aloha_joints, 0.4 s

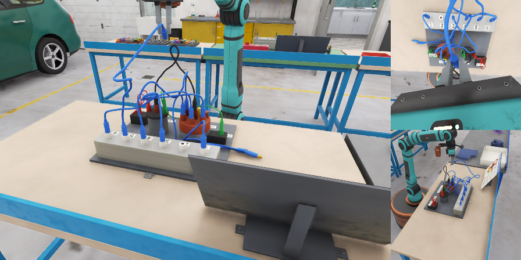R joints 12 1 72 3 101 149, 643 -111 397, 10 3 -99, 34 -94 1, 14. Base. Camera 1303 220 485, -81 -29 -50, -34 94 0
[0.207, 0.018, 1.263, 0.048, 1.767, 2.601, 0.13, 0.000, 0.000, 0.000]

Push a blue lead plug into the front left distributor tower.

[0.074, -0.240, 1.600, 0.079, 1.476, 2.866, 0.00, 0.000, 0.000, 0.000]
